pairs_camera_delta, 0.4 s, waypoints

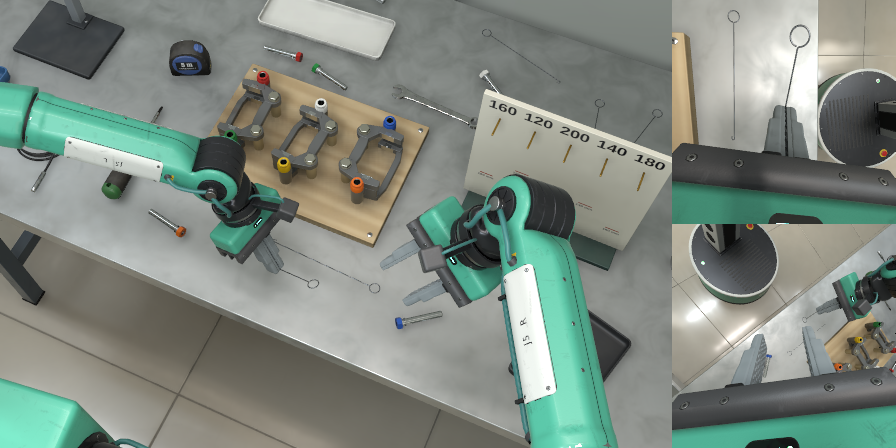R 81 66 1062, -57 37 74, -54 -84 0, 40. L -96 60 1354, 32 64 70, -57 71 -40, 0. Camera 2126, -2 -46 -89

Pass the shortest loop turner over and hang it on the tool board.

R: position x=-1 y=-8 z=+35 rotation rx=-4.7 ry=-9.5 rz=+24.9 | L: position x=+31 y=-18 z=-43 rotation rx=-12.7 ry=+14.9 rz=-5.4 grip=+3
